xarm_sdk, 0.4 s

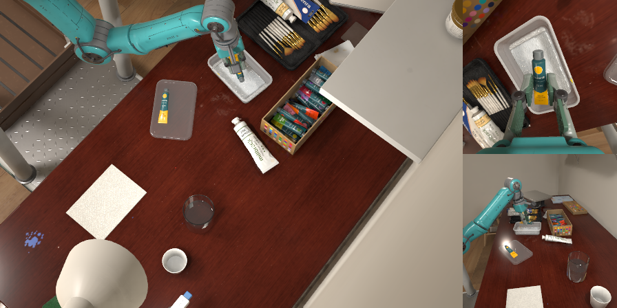R 780 287 79, 23 8 -97, -54 -82 -20, 21. Camera 1281 -430 1692, -20 29 -93, 78 63 3
arm.set_servo_cartesian([780.4, 287.4, 79.2, -168.6, -8.3, -35.0])
arm.set_gripper_position(183)

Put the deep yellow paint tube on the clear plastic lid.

arm.set_servo_cartesian([753.8, 193.1, 76.3, -163.7, -5.7, -47.4])
arm.set_gripper_position(103)
